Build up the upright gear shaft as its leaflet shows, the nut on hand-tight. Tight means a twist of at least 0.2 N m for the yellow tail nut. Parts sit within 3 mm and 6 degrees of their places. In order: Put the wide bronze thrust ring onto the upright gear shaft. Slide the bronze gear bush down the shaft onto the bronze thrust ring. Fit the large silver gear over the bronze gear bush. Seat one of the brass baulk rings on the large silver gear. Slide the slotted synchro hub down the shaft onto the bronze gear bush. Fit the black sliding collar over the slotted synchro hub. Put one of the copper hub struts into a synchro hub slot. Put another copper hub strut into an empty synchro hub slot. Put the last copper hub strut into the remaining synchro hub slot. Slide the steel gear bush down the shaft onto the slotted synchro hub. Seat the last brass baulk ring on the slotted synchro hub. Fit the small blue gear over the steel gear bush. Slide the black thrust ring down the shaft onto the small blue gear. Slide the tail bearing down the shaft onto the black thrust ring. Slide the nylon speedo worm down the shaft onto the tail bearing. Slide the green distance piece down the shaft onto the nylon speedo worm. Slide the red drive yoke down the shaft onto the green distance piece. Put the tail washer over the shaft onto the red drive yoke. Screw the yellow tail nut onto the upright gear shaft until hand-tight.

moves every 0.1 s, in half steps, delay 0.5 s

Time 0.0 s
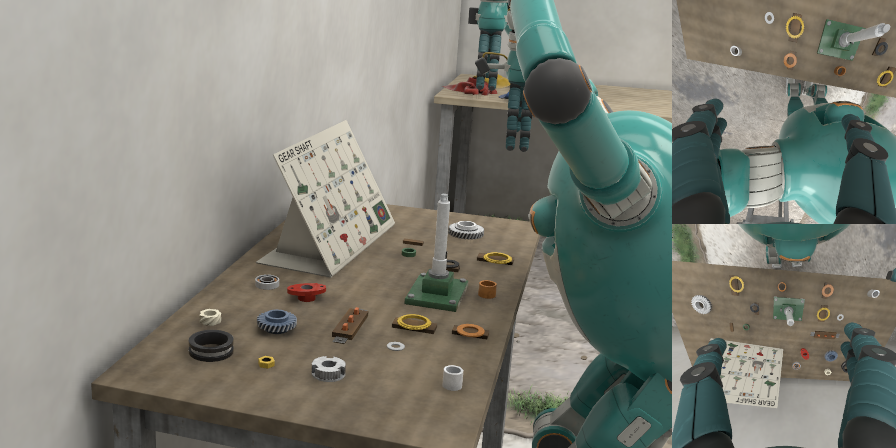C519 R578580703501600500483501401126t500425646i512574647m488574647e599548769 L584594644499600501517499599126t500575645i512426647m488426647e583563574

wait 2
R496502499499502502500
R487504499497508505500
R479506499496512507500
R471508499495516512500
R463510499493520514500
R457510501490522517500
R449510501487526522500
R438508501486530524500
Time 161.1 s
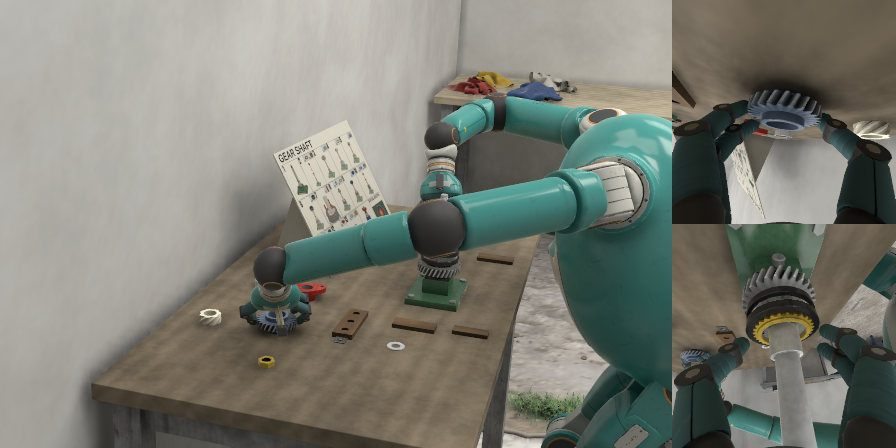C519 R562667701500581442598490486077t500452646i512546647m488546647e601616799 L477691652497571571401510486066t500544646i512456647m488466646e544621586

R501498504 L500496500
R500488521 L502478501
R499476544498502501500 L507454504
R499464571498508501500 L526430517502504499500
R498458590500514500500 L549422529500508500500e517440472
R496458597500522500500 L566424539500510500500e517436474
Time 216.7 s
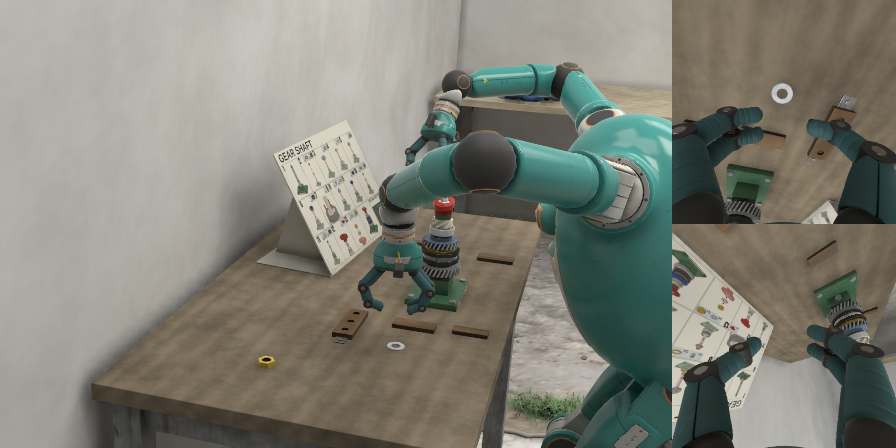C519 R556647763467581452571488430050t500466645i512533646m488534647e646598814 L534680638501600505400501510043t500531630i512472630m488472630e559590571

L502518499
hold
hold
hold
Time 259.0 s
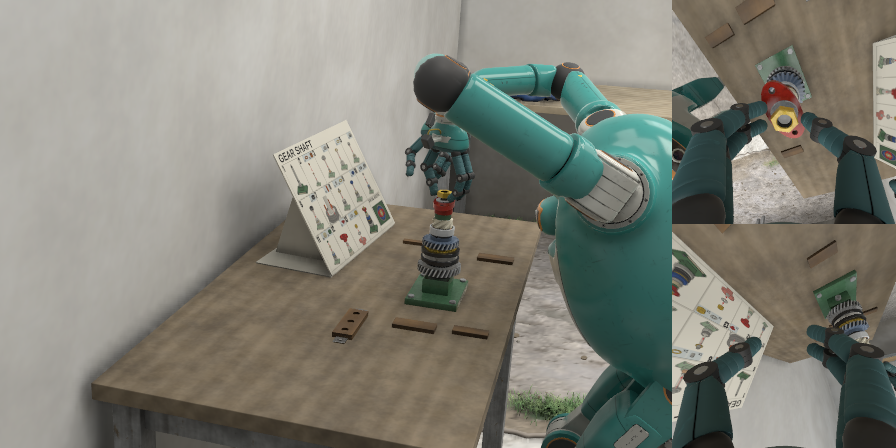C519 R556647763467581452571488430050t500466645i512533646m488534647e646598814 L561639701500600500423500563037t500528646i512474646m488474647e548570628

L501498502500434500500m500505500
L500500500500472500500t500494500i500504500m500505500
L500500500500496500500t500494500i500504500m500505500
L500500500500514500500t500495500i500504500m500505500
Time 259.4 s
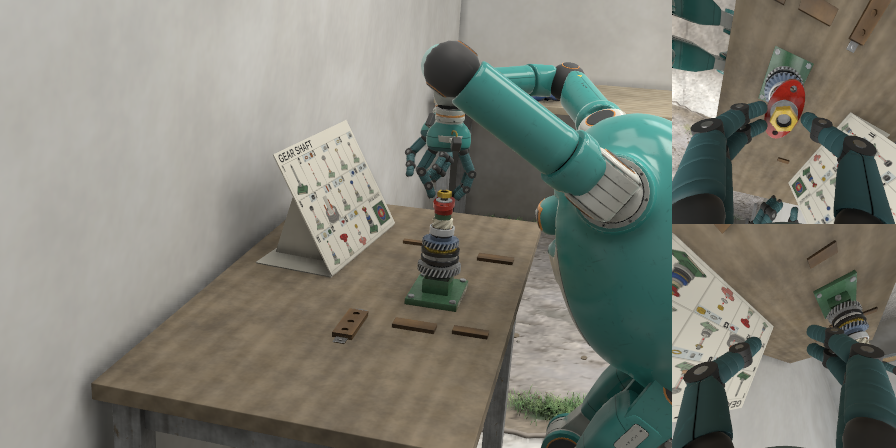C519 R556647763467581452571488430050t500466645i512533646m488534647e646598814 L561639701500600500401500486037t500528646i512474646m488474647e552564629

L500500500500554500500t500499500i500504500
L500500500502592499500t500497499i500501500m500502500
L500502500502610499500t500491497i500504499m500505498
L501502502500612500500t500484494i500508497m500509496e481528499
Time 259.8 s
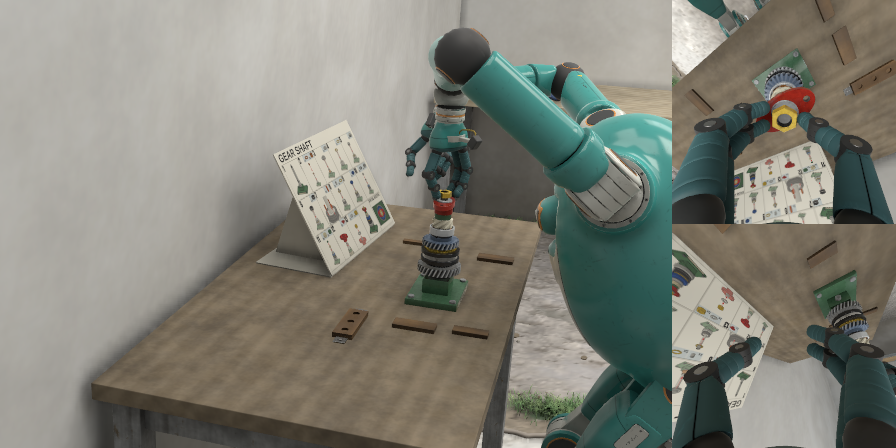C519 R556647763467581452571488430050t500466645i512533646m488534647e646598814 L561639701500600500421500439029t500523646i512477646m488478647e555559630

L503500503499614498500t500483494i500509497m500511496
L503500503499614498500t500484494i500508497m500512496
L502500501499612498500e484526501
L504500501500612500500
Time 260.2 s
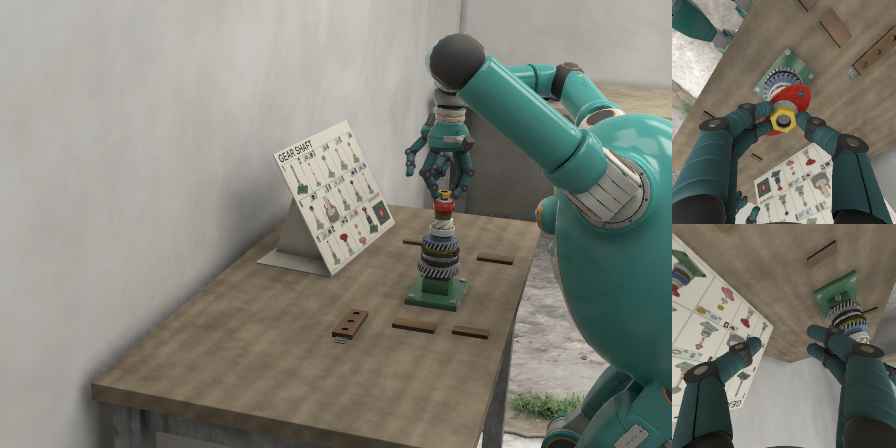C519 R556647763467581452571488430050t500466645i512533646m488534647e646598814 L561639701500600500404500473023t500522646i512481646m488481647e552563629

L504500501500614500500
L504500499499614498500
L504500499499612498500e489524503
L504500499499612498500
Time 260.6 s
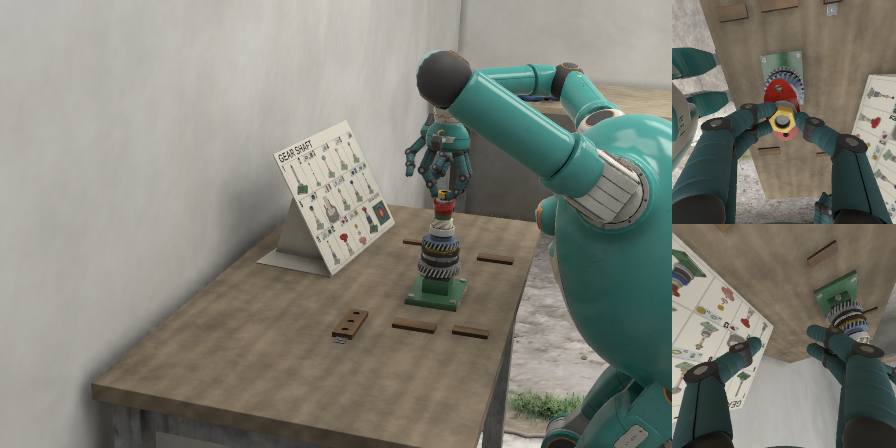C519 R556647763467581452571488430050t500466645i512533646m488534647e646599814 L561639702500600500416500555019t500519645i512484645m488482646e548570628

L503500497499614498500
L503500497499612498500e490524501
L503500497500614500500
L501500496500614500500
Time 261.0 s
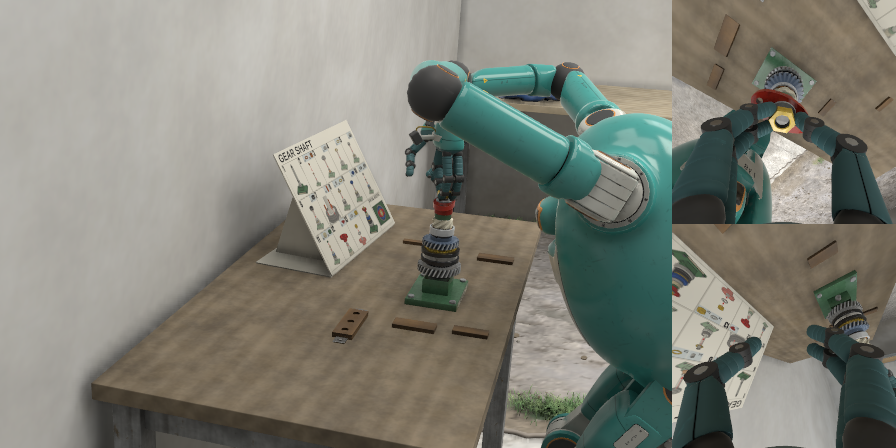C519 R556647763467581452571488430050t500466645i512533646m488534647e646598814 L561639702500600500486500599019t500519645i512484645m488482646e544576629

L501500496499614498500e490526503
L501500496499612498500
L499500496500612500500
L499500496500614500500e495518506
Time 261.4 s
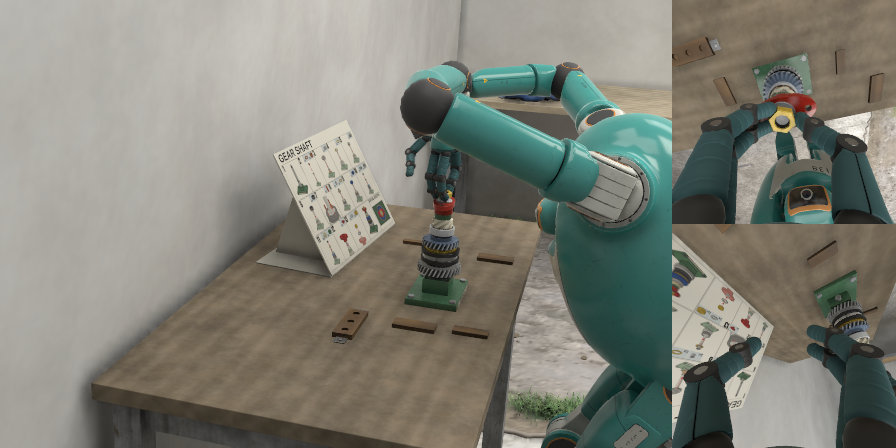C519 R556647763467581452571488430050t500466645i512533646m488534647e646598814 L561639702500600500565500576019t500519645i512484645m488482646e542581629

L497500497498612501500
L498500499500614500500
L498500499499614498500
L498500499499612498500e496520507
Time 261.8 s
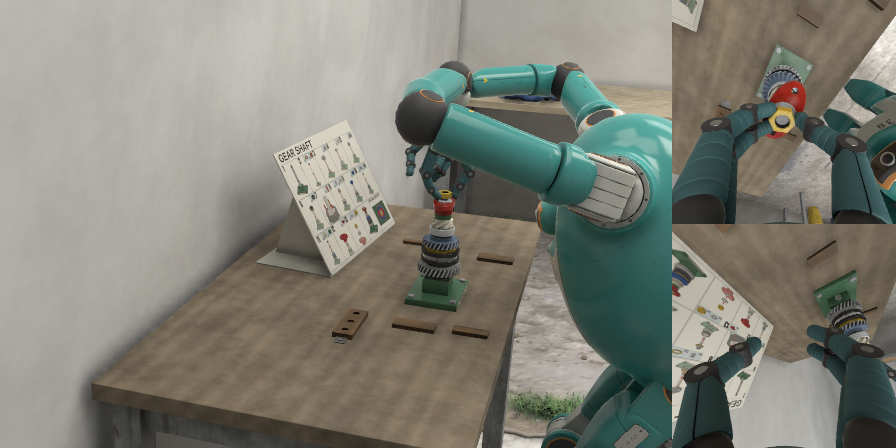C519 R556647763467581452571488430050t500466645i512533646m488534647e646598814 L562639702500600500600500502019t500519645i512484645m488482646e540587630

L496500501500612500500
L496500501500606500500t500488496i500505499m500509497
L498500501500568500500t500496499i500502500m500503500
L499500502500530500500t500501500i500499500m500499500e501500502
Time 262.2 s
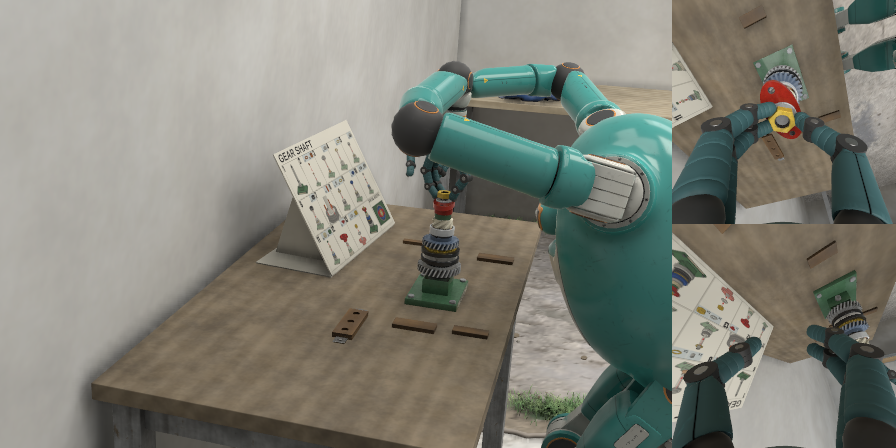C519 R556647763467581452571488430050t500466645i512533646m488534647e646598814 L562639701500600500567500425019t500519645i512484645m488482646e539592631

L499500502498510501500t500502500i500498500m500498500
Lt500503500i500497500m500496500
L498502501500500500500t500503500i500496500m500495500
Lt500506499i500493500m500494500
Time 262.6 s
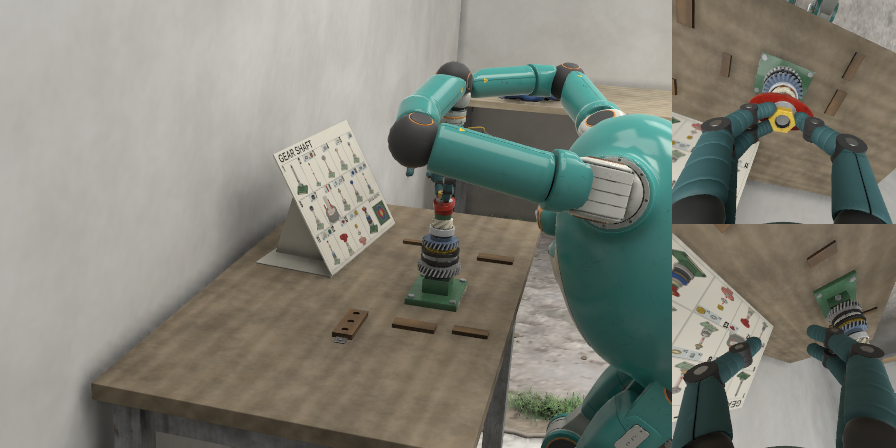C519 R556647763467581452571488430050t500466645i512533646m488534647e646599814 L562639701500600500490500401019t500519645i512484645m488482646e538597632

hold
Li500495501
L502500499500496500500t500501500
L502500499500478500500m500499500
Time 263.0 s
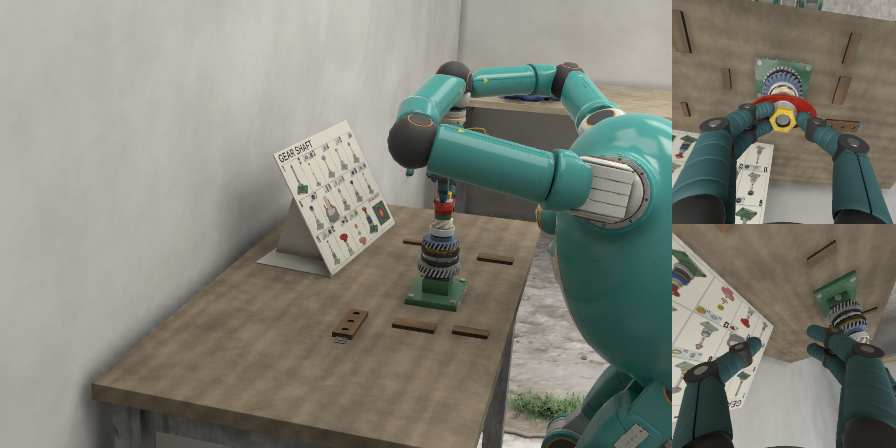C519 R556647763467581452571488430050t500466645i512533646m488534647e646598814 L561639701500600500476500403024t500522646i512482646m488480646e538597632

L500500500500454500500
L500500500500426500500
L500498500501402502500e504478493
L500498500501392502500
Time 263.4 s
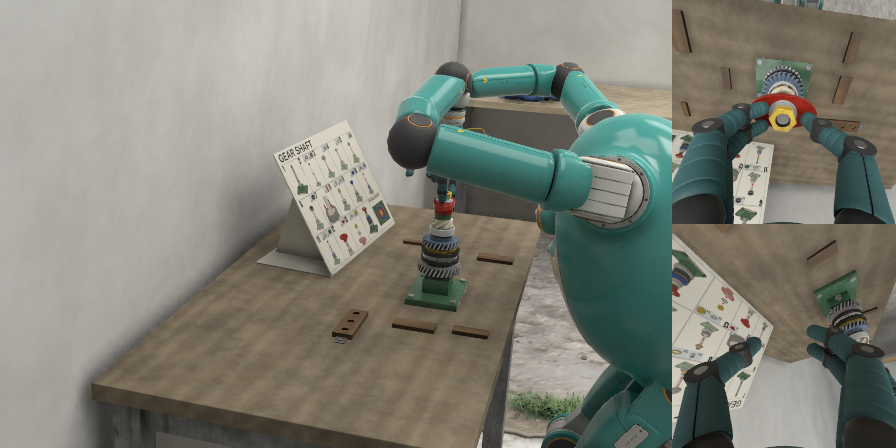C519 R556647763467581452571488430050t500466645i512533646m488534647e646598814 L561639701500600500476500403036t500528645i512475646m488474646e538597632

L500500500500390500500
L500502500500392500500e505480494
L500500500500392500500
L500498500498390501500
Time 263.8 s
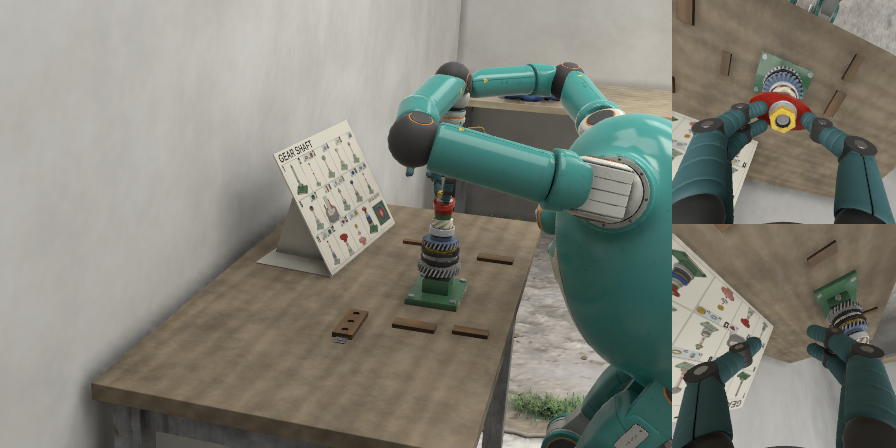C519 R556647763467581452571488430050t500466645i512533646m488534647e646598814 L561639701500600500510500400037t500528645i512474647m488474647e538596632

L500500500499390502500e507472496
L500500500501390502500
L500500500501392502500
L500500500501390502500
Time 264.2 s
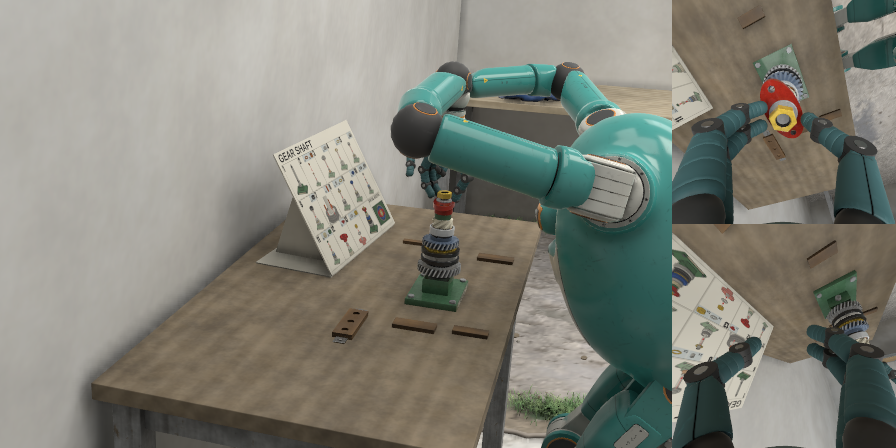C519 R556647763467581452571488430050t500466645i512533646m488534647e646598814 L561639701500600500580500439037t500528645i512474647m488474647e539591630

L500498500501390502500e511470497
L500500500500392500500
L500500500500390500500
L500500500500390500500
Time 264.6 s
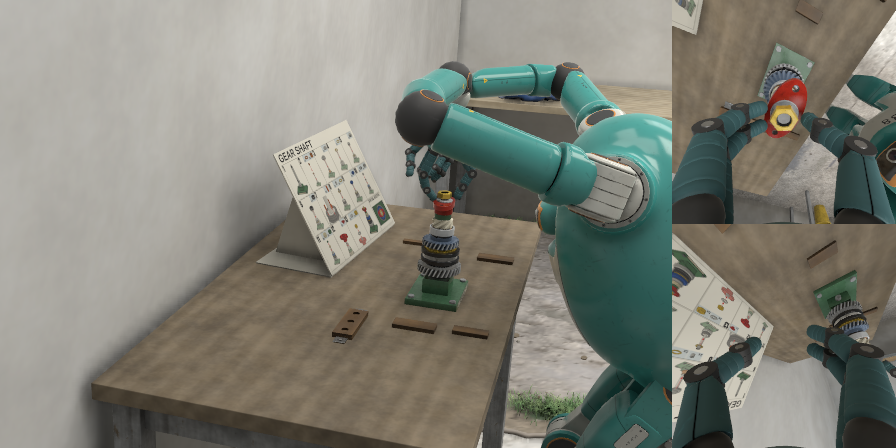C519 R556647763467581452571488430050t500466645i512533646m488534647e646598814 L561639701500600500598500518037t500528645i512474647m488474647e540586629

L500500500501390502500e514470498
L500500500499390502500
L500498500500392500500
L501498502500390500500
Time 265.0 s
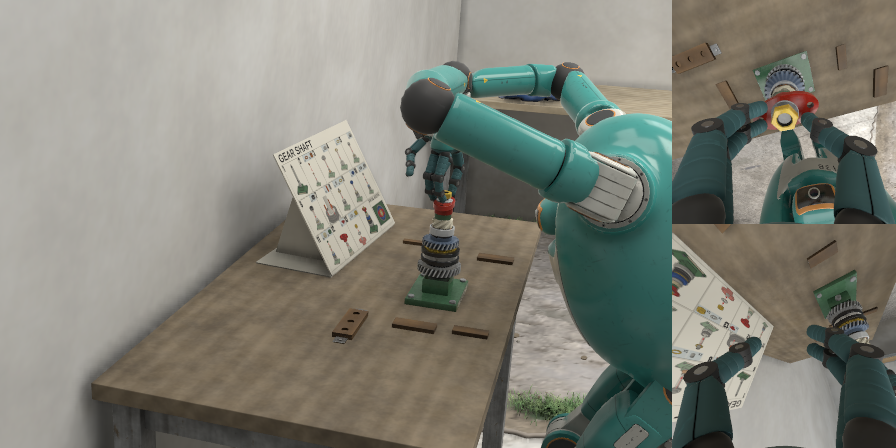C519 R556647763467581452571488430050t500466645i512533646m488534647e646598814 L561639701500600500553500585037t500528645i512474647m488474647e542580629

L500500500500390500500e517470501
L500500500499392502500
L500500500499392502500
L500500500500390500500
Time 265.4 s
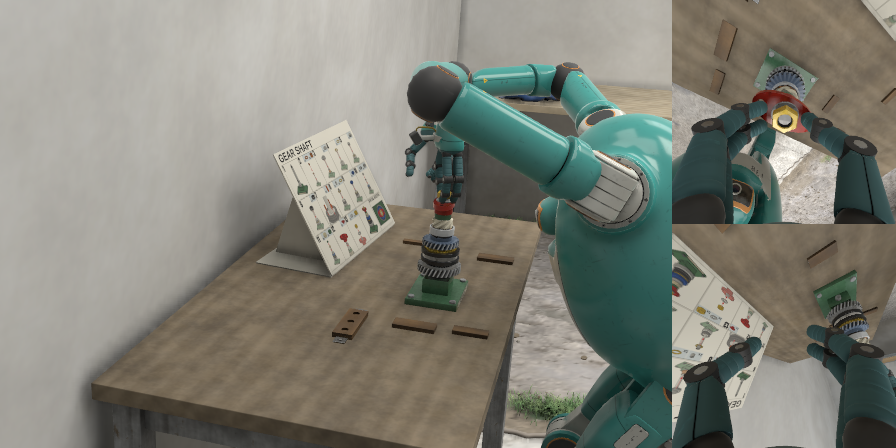C519 R556647763467581452571488430050t500466645i512533646m488534647e646598814 L561639701500600500473500596037t500528645i512474647m488474647e545574628

L500500500500390500500e521470502
L500500500501390502500
L500498500501398502500t500496500i500504500m500504500
L500498500500434500500t500495500i500505500m500505500
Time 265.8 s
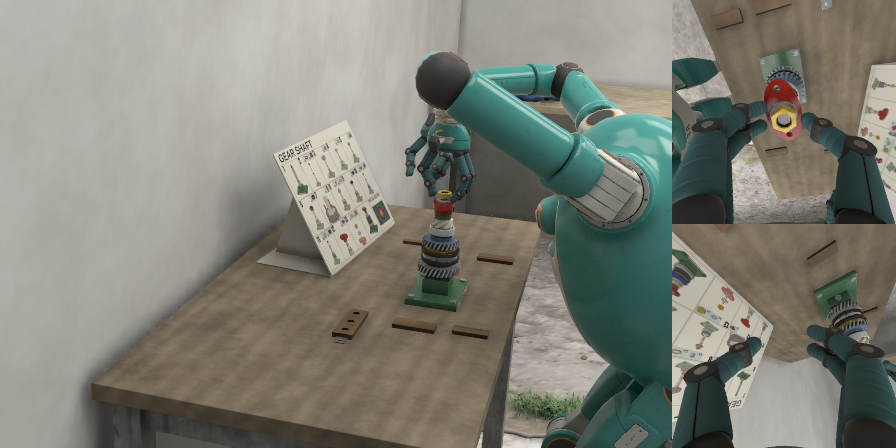C519 R556647763467581452571488430050t500466645i512533646m488534647e646598814 L561639701500600500411500545037t500528645i512474647m488474647e548568628

L500500500500472500500i500505500
L500502500500496500500t500495500i500505500m500505500
L500500500500514500500t500495500i500505500m500505500
L500500500500554500500t500498500i500501500m500502500
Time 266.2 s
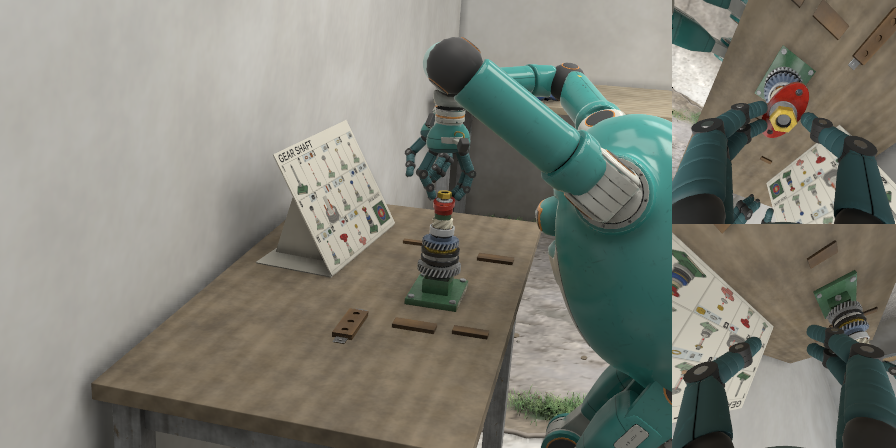C519 R556647763467581452571488431050t500466645i512533646m488534647e646599814 L561639701500600500406500465037t500528645i512474647m488474647e553562629

L500500500499592498500t500496499i500503499m500503499
L500502500499610498500t500490496i500507497m500506497e479528498
L501500502502612499500t500485494i500511496m500510496
L501500504502614499500i500509497
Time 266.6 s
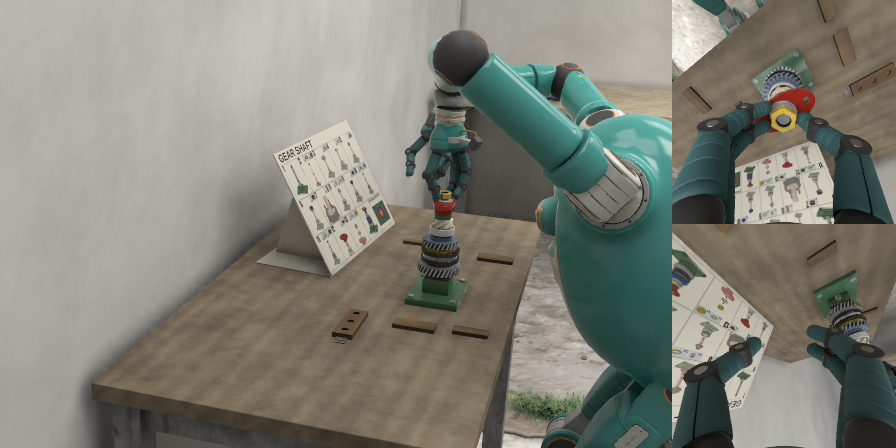C519 R556647763467581452571488430050t500466645i512533646m488534647e646599814 L561639701500600500421500438027t500522645i512479647m488478646e555560629

L503500503499614498500t500486495m500510497
L503500503499614498500t500486495e485524500
L503500503500614500500
L504500501500612500500m500510497
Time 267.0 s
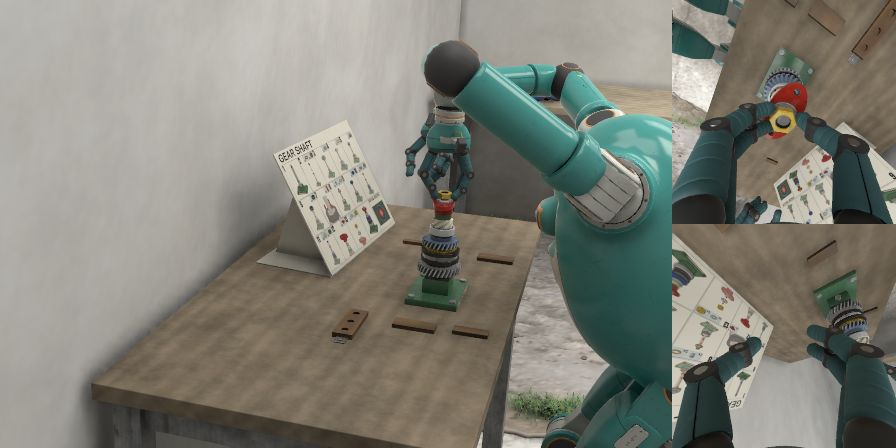C519 R556647763467581452571488430050t500466645i512533646m488534647e646598814 L561639701500600500400500492021t500520645i512483646m488481646e551565629

L504500501499614498500
L504500501499614498500e489524503
L506500498499612498500
L506500498499614498500
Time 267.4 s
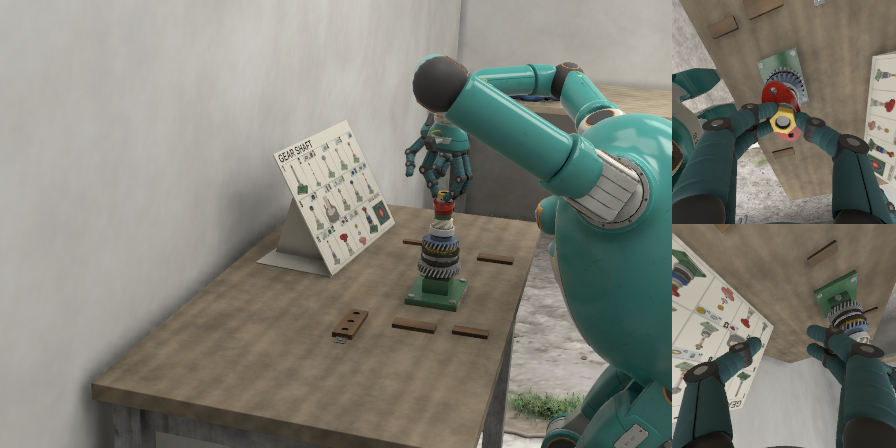C519 R556647763467581452571488430050t500466645i512533646m488534647e646598814 L561639701500600500429500570019t500519645i512485645m488482646e547571628

L503500497499614498500
L503500497499614498500e490524503
L503500497499614498500
L503500495499612498500
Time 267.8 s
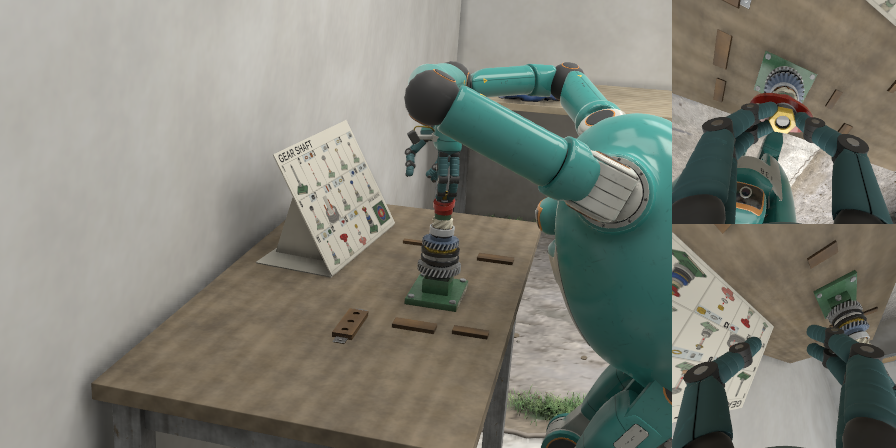C519 R556647763467581452571488430050t500466645i512533646m488534647e646598814 L561639702500600500506500600019t500519645i512485645m488482646e544577629

L501500496499612498500e491524498
L501500496499614498500
L501500496499614498500e495518504
L499500496499614498500
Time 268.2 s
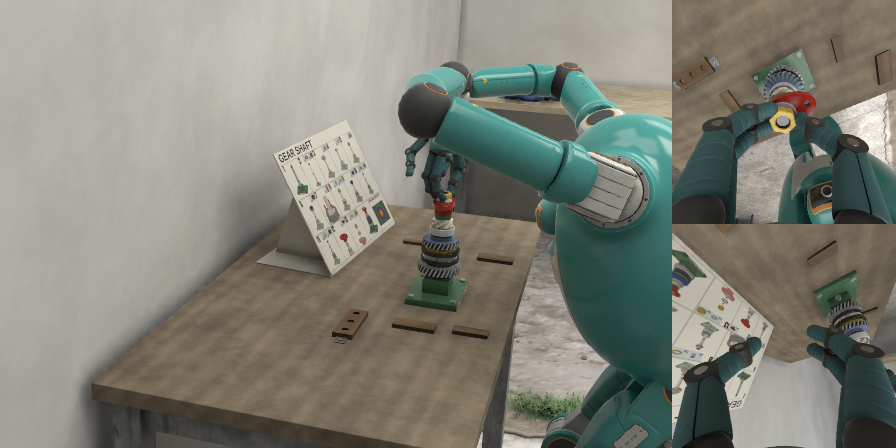C519 R556647763467581452571488430050t500466645i512533646m488534647e646598814 L561639702500600500579500561019t500519645i512485645m488482646e541583630

L499500496500612500500
L497502497500614500500
L497502497499614498500e497518503
L498502499499612498500
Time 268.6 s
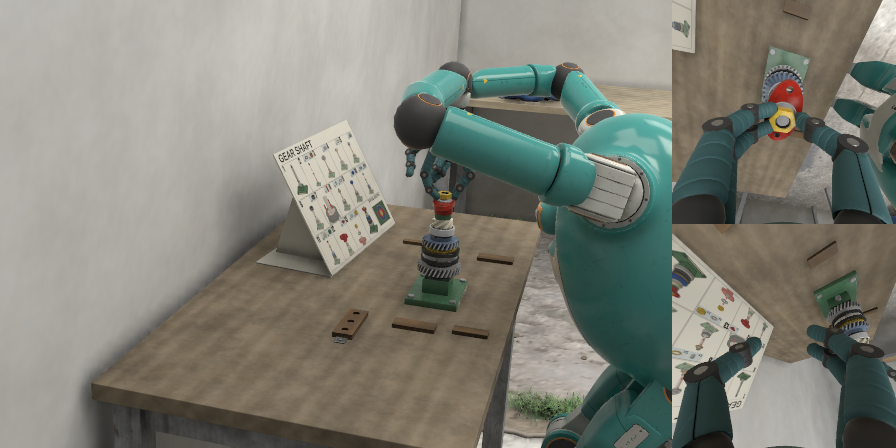C519 R556647763467581452571488431050t500466645i512533646m488534647e646599814 L562639702500600500598500480019t500519645i512485645m488482646e540589631

L496502499499606498500t500489496i500506498m500507498
L496502499499572498500t500496499i500502500m500503500
L498502501498532501500t500501500i500499500m500499500
L498502501t500502500i500498500m500498500
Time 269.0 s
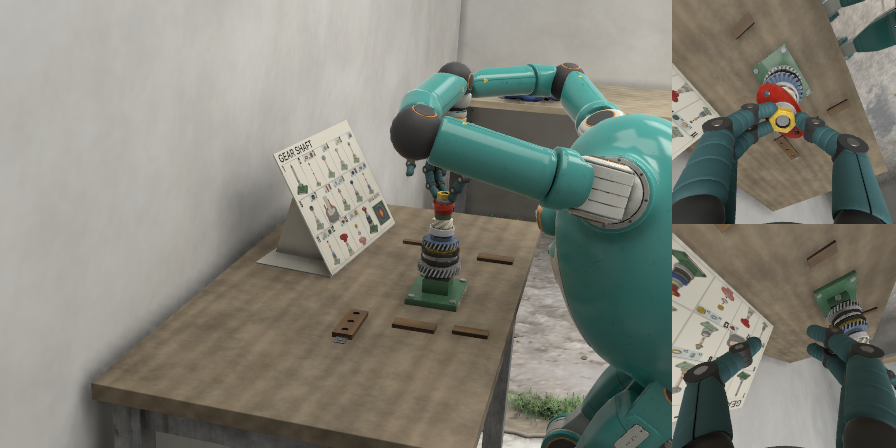C519 R556647763467581452571488431050t500466645i512533646m488534647e646599814 L562639702499600500550501413019t500519645i512485645m488482646e538594631

Lt500503500i500496500m500496500
Lt500504499i500495500m500495500
Lt500506500i500491501m500493501
Lt500504500i500489501m500495501
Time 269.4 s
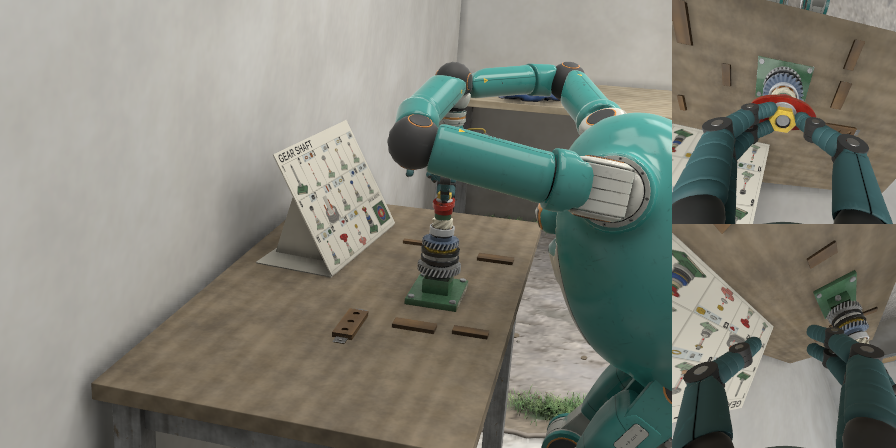C519 R556647763467581452571488430050t500466645i512533646m488534647e646598814 L562639701500600501480501402019t500520645i512484645m488482646e538597632

Rt500498501i500502500m500501500 L500500500500496500500
R503502491498496507500 L500500500500478500500i500496501
R509502481496492514500 L500500500500454500500i500500501m500499500
R514504469492486523500 L500500500500424500500
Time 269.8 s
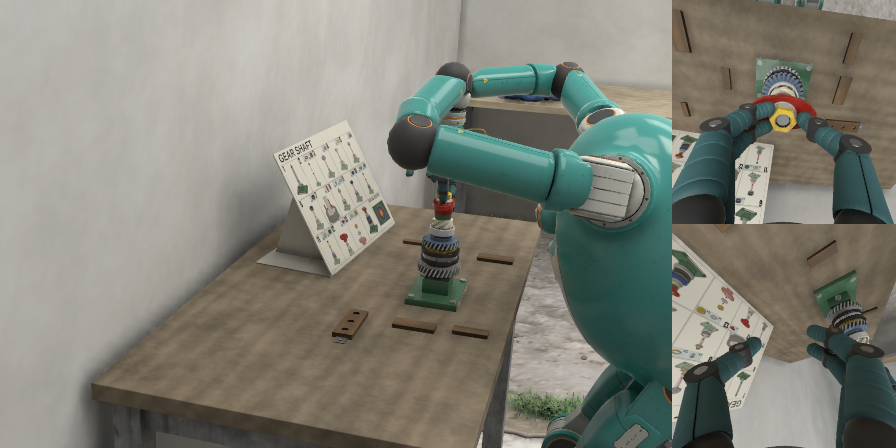C519 R556647763467581452571488430050t500466645i512533646m488534647e646598814 L561639701500600500476500403026t500523645i512482645m488479646e538597632

R518508457486480531500 L500498500501402502500e504476493
R523512445482474537500 L500498500501394502500
R524512441477470540500 L500500500500392500500
R525512436472470540500 L500500500500390500500
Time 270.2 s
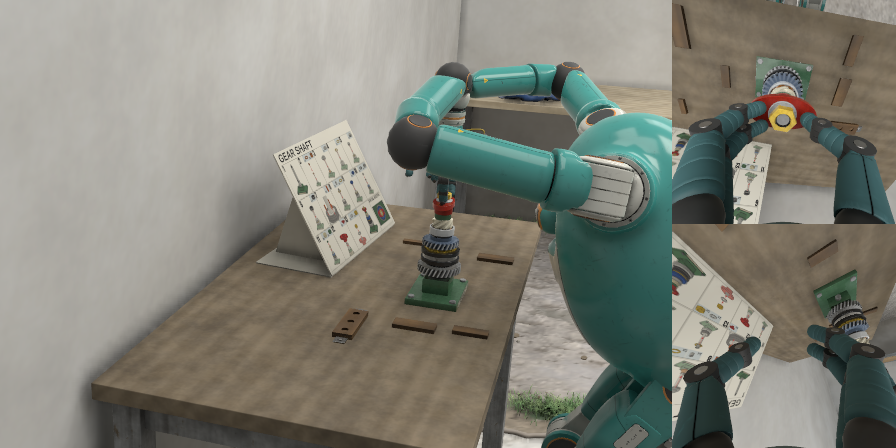C519 R556647762466580451572489431053t500465646i512534646m488534647e647598814 L561640701500600500483500401037t500527645i512472646m488474647e538597632

R523514437470470538500 L500500500501390502500e506474494
R523514437467468537500 L500500500499390502500
R521512437464470534500 L500500500500390500500
R519510438464474527500 L500500500500390500500
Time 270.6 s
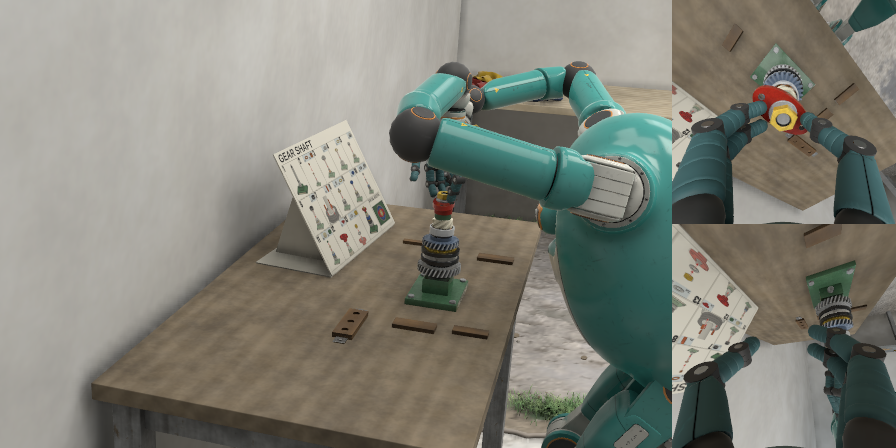C519 R560649752458566438582500443054t500464646i512534646m488535647e653598814 L561639701500600500548500412036t500527645i512473647m488474646e538593631

R515510439471478521500 L500500500501390502500e510472497
R507506439483486513500 L500498500501390502500
R500502446492494507500e467534495 L500498500501390502500
R498500467e480512498 L500500500500390500500
